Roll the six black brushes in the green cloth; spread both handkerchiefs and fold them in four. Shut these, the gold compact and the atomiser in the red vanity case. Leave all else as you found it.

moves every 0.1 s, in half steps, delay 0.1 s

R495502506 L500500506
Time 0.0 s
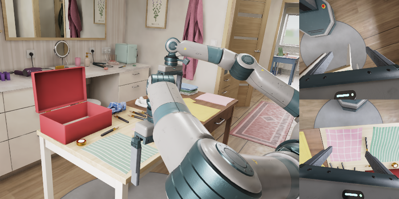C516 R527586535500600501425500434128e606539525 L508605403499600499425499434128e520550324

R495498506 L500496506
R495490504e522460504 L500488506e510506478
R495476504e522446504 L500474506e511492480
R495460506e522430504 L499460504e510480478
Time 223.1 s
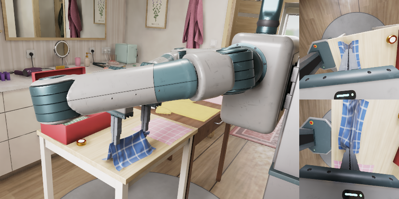C516 R500610494500600499422500562001e543537570 L473611459500600501422500562002e450541380

R517458501500496500500 L524458497498496501500
R516464502 L521466496
R513474501 L517474496498498501500
R508484502499498498500 L509486499499498498500
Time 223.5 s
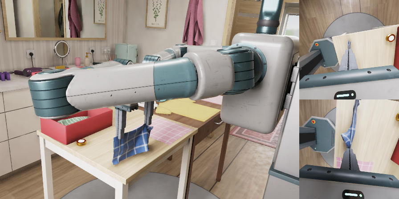C516 R503603494499600499420500560001e543533571 L477604458500600500420500560002e450538380

hold
hold
L499502503
hold
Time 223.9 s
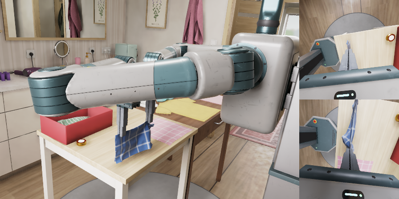C516 R505601494500600499420501560001e544532572 L478602458500600500420500560002e449537380

hold
hold
hold
hold
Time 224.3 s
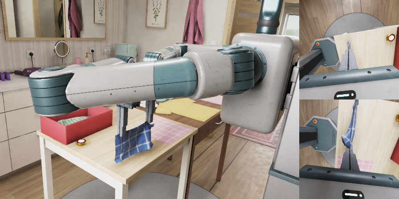C516 R505601494500600499420501560001e544532572 L478602458500600500420500560002e449537380

hold
hold
hold
hold
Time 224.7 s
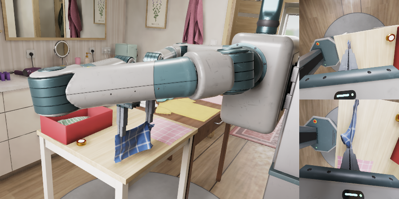C516 R504601494500600499420501560001e544532572 L478602458500600500420500560002e449537380

hold
hold
hold
hold
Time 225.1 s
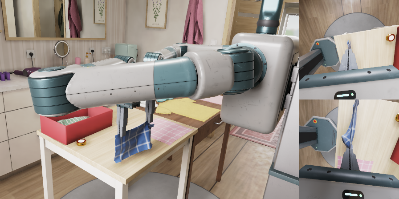C516 R505601494500600499420501560001e544532572 L478602458500600500420500560002e449537380

hold
hold
hold
hold
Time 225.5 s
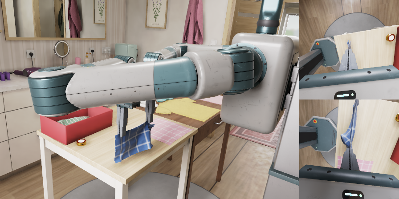C516 R505601494500600499420501560001e544532572 L478602458500600500420500560002e449537380

R504506500 L504504500
R509508496 L509506496499500498500
R515512490501500497500 L518508491498500497500
R519514488498498494500 L521512489495500496500
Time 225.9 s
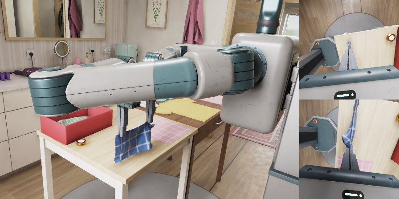C516 R505601494500600499420501560001e544532571 L478602457501600500420500560002e450537380

R515520490495498492500 L515518490493500493500e502496489
R508526497492500488500 L508524497491500489500
R497530507492500488500 L496526505492498488500
R490530511492500488500 L489528512492500488500
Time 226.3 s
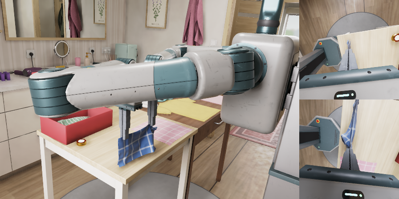C516 R508603491504600497420505559001e543534571 L481604455504600497420505560002e450538380

R484528515491500489500 L484528515492500488500
R479528516490500488500 L480528517490500488500
R476528518489500486500 L477528520490500488500
R475530521489500486500 L475528521490500488500
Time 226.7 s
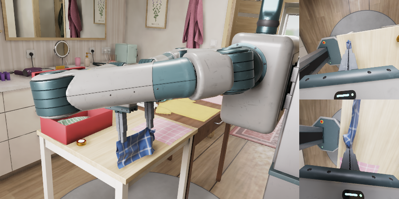C516 R506608493511599493420513559001e544538571 L479608457511599492420514559002e449540383

R475530521489500486500 L475530521490500488500
R475530521489500486500 L475530521489500486500
R475530521490500488500 L474530519489500486500
R475530521490500488500 L474530522490500488500
